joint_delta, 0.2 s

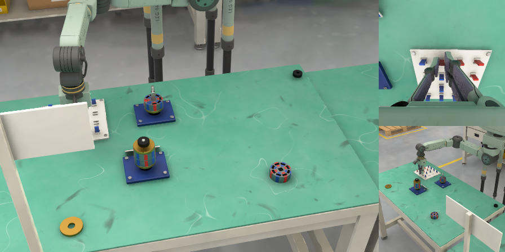R joints 88 98 -92 77 -82 90 -10, 622 -456 42, 0 0 -100, -1 -100 0, 12. Torso joints 618. Base. Camera 1831 -388 1088, -73 16 -67, 21 98 0

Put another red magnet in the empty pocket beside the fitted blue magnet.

R501511509505509510505495 B500500500
